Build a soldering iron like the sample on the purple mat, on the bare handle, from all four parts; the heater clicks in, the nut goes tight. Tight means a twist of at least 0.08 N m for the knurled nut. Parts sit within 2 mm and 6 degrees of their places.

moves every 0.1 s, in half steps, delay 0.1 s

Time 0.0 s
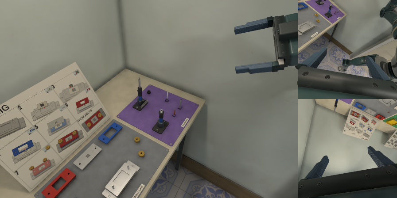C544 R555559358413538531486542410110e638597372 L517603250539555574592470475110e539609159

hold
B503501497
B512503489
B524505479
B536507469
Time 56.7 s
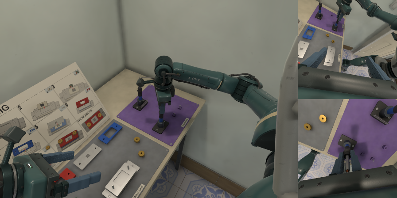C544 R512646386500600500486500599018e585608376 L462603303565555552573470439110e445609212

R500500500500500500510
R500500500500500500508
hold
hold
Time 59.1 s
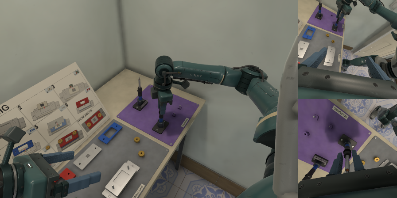C544 R512646386500600500534500406026e587600378 L462603303565555552573470439110e445609212

R500500500498396499500
R500500500500396500500
R500500500500396500500
R500500500500396500500
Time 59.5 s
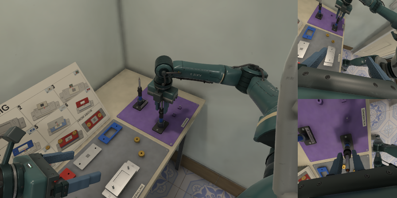C544 R512646386500600500590500457026e587599379 L462603303565555552573470439110e445609212

R500500500500396500500
R500498500500396500500
R500498500500394500500
R502500501498394499500
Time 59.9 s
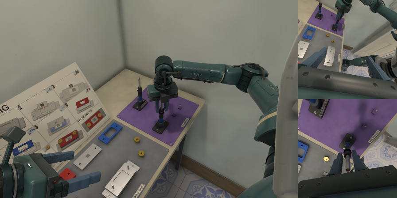C544 R512646386500600500594500533026e587598379 L462603303565555552573470439110e445609212

R502502501499396498500
R499500502500396500500
R498500499500404500500
R500500500500440500500
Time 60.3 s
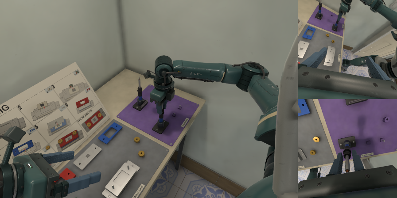C544 R512646386500600500537500593026e587597379 L462603303565555552573470439110e445609212

R500500500500476500500
R500500500
R500500500500500500474
hold
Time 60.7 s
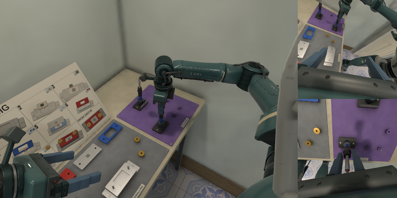C544 R512646386500600500526500596026e587597379 L462603303565555552573470439110e445609212

hold
hold
R500500500500510500500
R500500500500548500500
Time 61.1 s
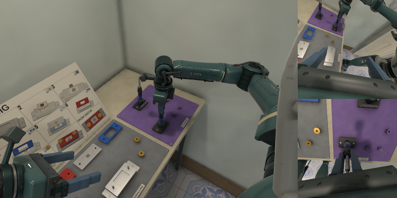C544 R512646386500600500527500596019e587597379 L462603303565555552573470439110e445609212

R500500500500588500500
R500500500500606500500
R500500500502610501500
R500500500502612501500
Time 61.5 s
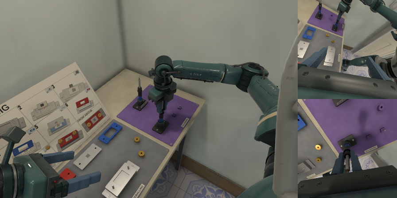C544 R512646386500600500580500561019e587598379 L462603303565555552573470439110e445609212

R500500500500612500500
R500500500500612500500
R500500500500612500500
R500500500500612500500
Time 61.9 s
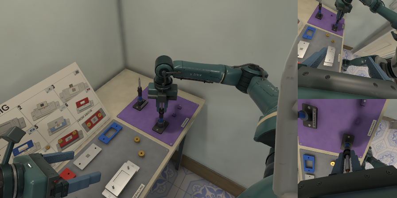C544 R512646386500600499598500481019e587599379 L462603303565555552573470439110e445609212

R500500500502612501500
R500500500502612501500
R498500499500610500500
R498500499500610500500
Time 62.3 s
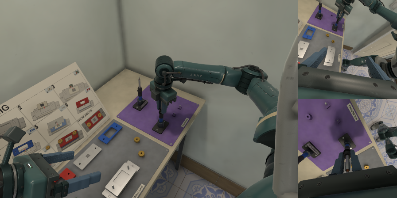C544 R512646386500600499551500414019e587600378 L462603303565555552573470439110e445609212

R498500499502612501500
R500500500502614501500
R500500500500610500500
R500500500502610501500
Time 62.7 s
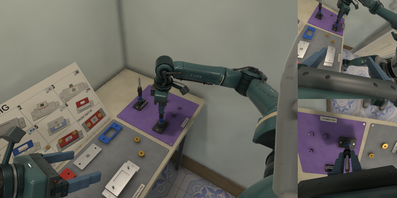C544 R512646386499600499470499404019e587601378 L462603304565555552573470439110e445609212

R498500501502612501500
R498500501500612500500
R499500502500612500500
R499500502502610501500
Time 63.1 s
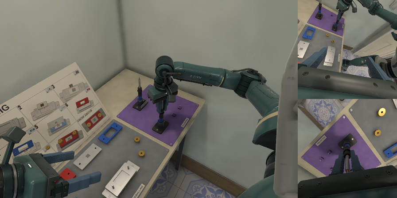C544 R512646386499600500409499458019e587603378 L463603303565555552573470439110e445609212

R499500502502610501500
R499500502500612500500
R499500502500612500500
R499500502502612501500
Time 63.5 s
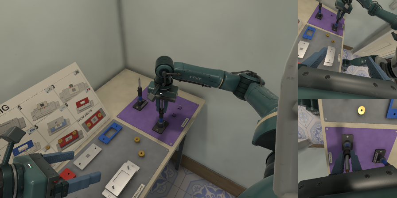C544 R512646386499600500408499539019e586605377 L462603303565555552573470439110e445609212

R500500500502612499500
R500500500500612500500
R500500500500604500500
R500500500500566500500e498500499
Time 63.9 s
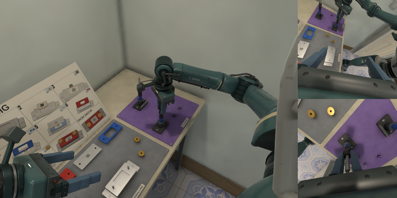C544 R512646386500600500467500594019e585608376 L462603304565555552573470439110e445609212

R500500500500524500500
hold
hold
R500500500500500500510
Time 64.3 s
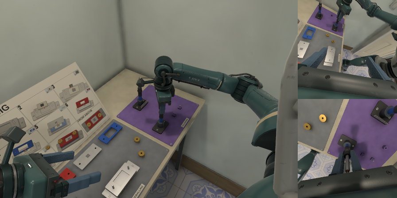C544 R512646386500600500486500599019e585608376 L462603303565555552573470439110e445609212

R500500500500500500508
hold
hold
R500500500500492500500
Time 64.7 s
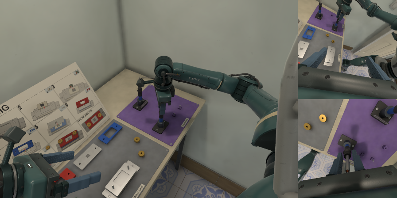C544 R512646386500600500486500599027e585608376 L462603303565555552573470439110e445609212

R500500500500454500500
R500500500500412500500
R500500500500392500500
R500500500500390500500
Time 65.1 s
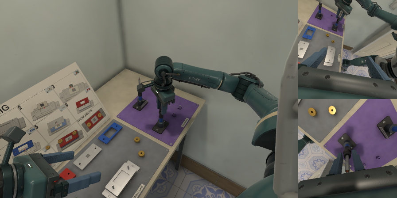C544 R512646386500600501445500583027e585607376 L462603303565555552573470439110e445609212

R500500500500388500500
R500500500500388500500
R500500500498388499500
R500500500498388499500
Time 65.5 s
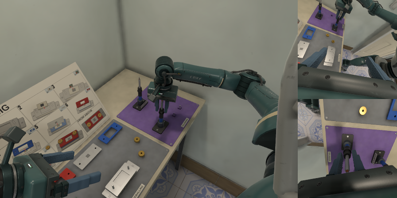C544 R512646386500600500400500504027e586604377 L462603303565555552573470439110e445609212

R499500502500388500500
R500500500500388500500
R500500500500388500500
R500500500500388500500
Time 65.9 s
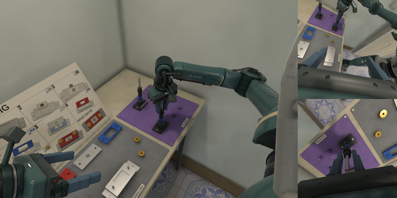C544 R512646386500600500430500428027e587602378 L462603303565555552573470439110e445609212

R500498500500388500500
R500500500498388499500
R500500500498388499500
R500500500500390500500
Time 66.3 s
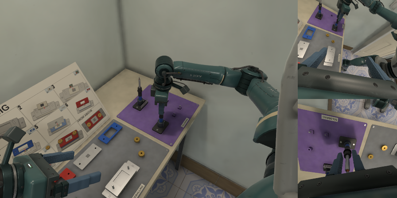C544 R512646386500600499496499400027e587601378 L462603303565555552573470439110e445609212

R500500500500388500500
R500500500500388500500
R500500500500388500500
R500500500498388499500
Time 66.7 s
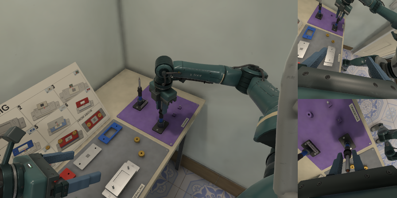C544 R512646386500600500572500430027e587599379 L462603303565555552573470439110e445609212

R500500500498390499500
R500500500500390500500
R500500500500388500500
R500500500500388500500
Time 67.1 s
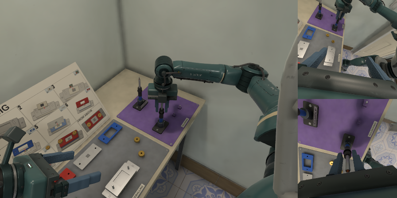C544 R512646386500600500600500506027e587598379 L462603303565555552573470439110e445609212

R500500500500388500500
R500500500500388500500
R500500500500390500500
R500500500501398498500
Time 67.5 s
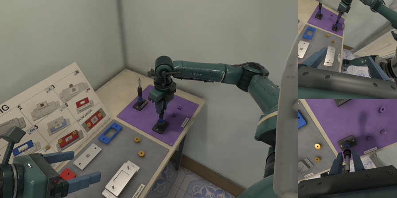C544 R512646386500600500554500584027e587597379 L462603303565555552573470439110e445609212

R500500500501434498500
R500500500500474500500
hold
R500500500500502500473
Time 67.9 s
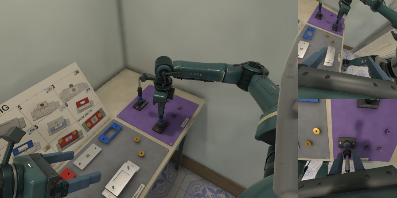C544 R512646386500600501527499596027e587597379 L462603303565555552573470439110e445609212

hold
hold
R500500500500500500500
R500500500500508500500
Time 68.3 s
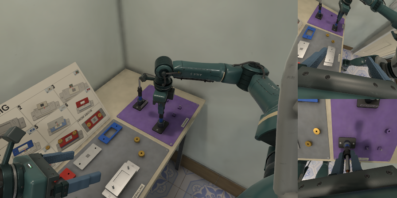C544 R512646386500600501527499596019e587597379 L462603303565555552573470439110e445609212

R500500500500546500500
R500500500500588500500
R500500500500608500500
R500500500500610500500
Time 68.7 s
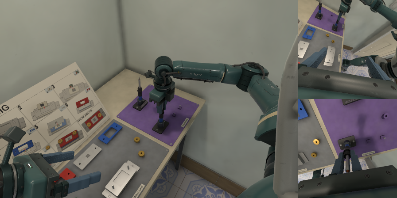C544 R512646386501600500566499575019e587597379 L462603303565555552573470439110e445609212

R500500500500612500500
R500500500502612501500
R500500500502612501500
R500500500502610501500
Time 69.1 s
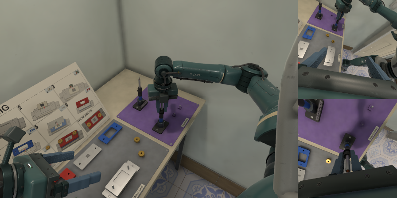C544 R512646386501600500600499490019e587599379 L462603304565555552573470439110e445609212

R500500500502610501500
R500500500502612501500
R498500499502612501500
R498500499502612501500
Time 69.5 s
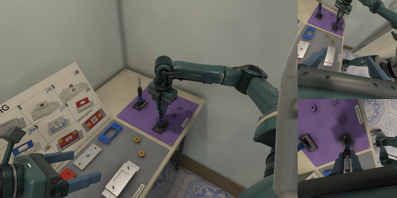C544 R512646386500600499568499427019e587600378 L462603304565555552573470439110e445609212

R498500499501612502500
R500500500501610502500
R500500500502612501500
R498500499502612501500
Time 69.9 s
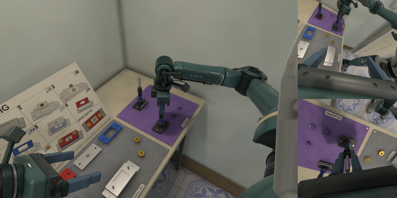C544 R512646386500600499491499400019e587601378 L462603304565555552573470439110e445609212

R498500501502612501500
R499500502502612501500
R499500502502612501500
R499500502502612499500
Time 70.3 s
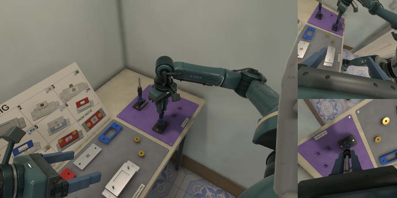C544 R512646385499600500420499440019e587603378 L462603303565555552573470439110e445609212

R499500502502612499500
R499500502502612501500e498502499
R499500502502610501500
R499500502501612498500
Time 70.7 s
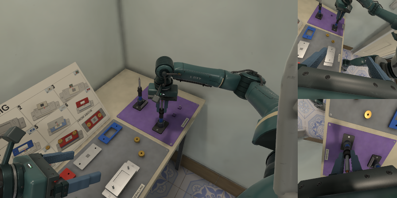C544 R512646385499600500402499519019e587604377 L462603303565555552573470439110e445609212

R499500502500614500500
R499500502502612501500
R499500502502612499500
R500500500502604501500
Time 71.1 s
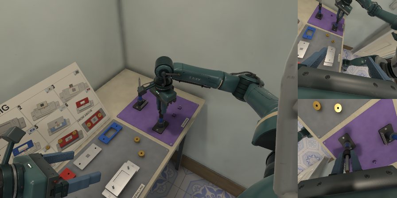C544 R512646386500600500449500586019e586606377 L462603303565555552573470439110e445609212

R500500500502564501500
R500500500500522500500
R500500500500504500500
hold
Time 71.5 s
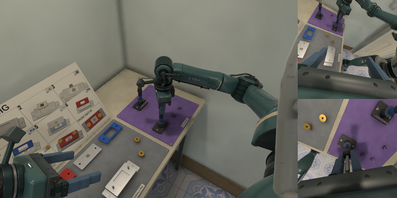C544 R512646386500600500486500599019e585608376 L462603303565555552573470439110e445609212

R500500500500500500510
R500500500500500500508
hold
hold
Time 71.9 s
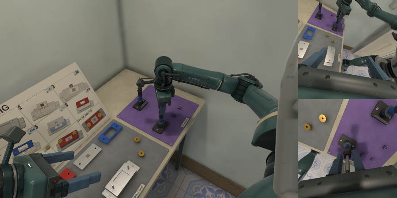C544 R512646386500600500486500599027e585608376 L462603303565555552573470439110e445609212

R500500500500492500500
R500500500500454500500
R500500500500414500500
R500498500500396500500
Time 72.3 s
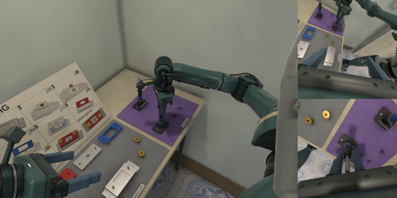C544 R512646386500600500463500593027e585607376 L462603303565555552573470439110e445609212

R500498500500392500500
R500500500500392500500
R500502500500392500500
R499500502498390499500
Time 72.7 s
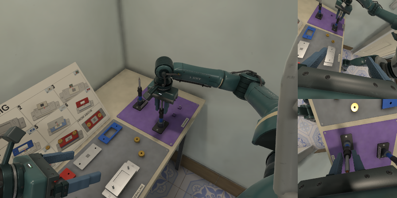C544 R512646386500600501408500538027e586605377 L462603303565555552573470439110e445609212

R500500500498390499500
R500500500500392500500
R500500500500392500500
R500500500500390500500
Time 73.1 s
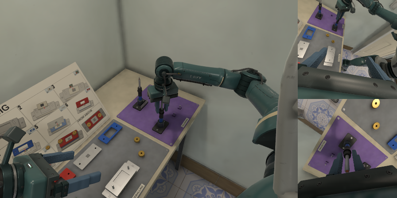C544 R512646386500600500409500459027e587603378 L462603303565555552573470439110e445609212

R500500500500390500500
R500498500500392500500
R500500500498392499500
R500500500498392499500
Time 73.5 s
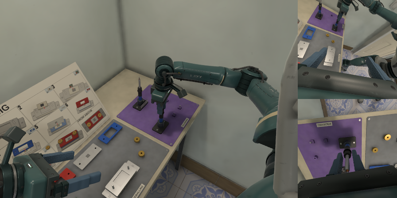C544 R512646386499600500468500405027e587601378 L462603303565555552573470439110e445609212

R500500500500390500500
R500500500500392500500
R500500500500400500500
R500500500500438500500
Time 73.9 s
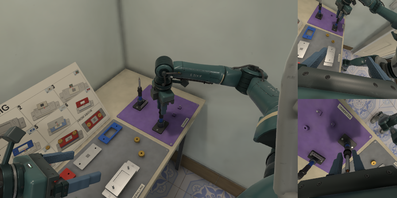C544 R512646386500600500546500411027e587600378 L462603303565555552573470439110e445609212

R501500498500476500500
hold
R500500500500500500473
hold
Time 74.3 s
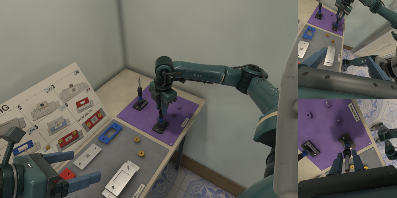C544 R512646385500600500562500422027e587599378 L462603303565555552573470439110e445609212

hold
hold
R500500500500508500500
R500500500500546500500
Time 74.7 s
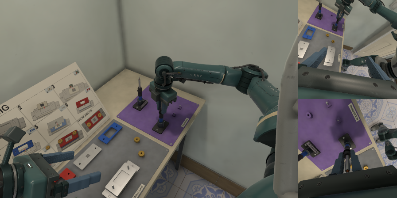C544 R512646386500600500562500421019e587599378 L462603303565555552573470439110e445609212

R500500500500586500500
R500500500500604500500
R500500500500608500500
R500500500500608500500
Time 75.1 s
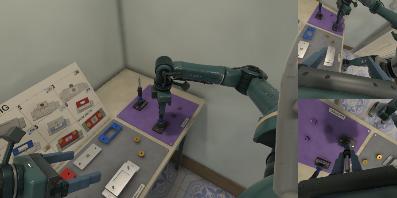C544 R512646386500600500504500400019e587600378 L462603303565555552573470439110e445609212

R500500500502608501500
R500500500502610501500
R500500500502608501500
R500500500502610501500
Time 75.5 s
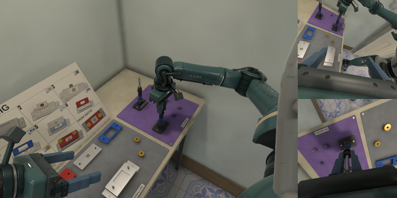C544 R512646386500600500430500429019e587602378 L462603304565555552573470439110e445609212

R500500500502608501500
R500500500500608500500
R500500500500610500500
R500500500502610501500
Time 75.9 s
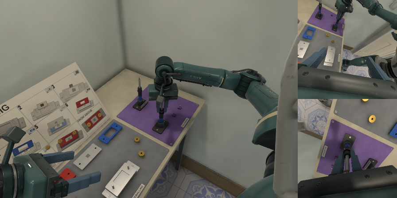C544 R512646386500600500400500502019e587604377 L462603303565555552573470439110e445609212

R500500500502610501500
R500500500500610500500
R499500502500608500500
R499500502500612500500
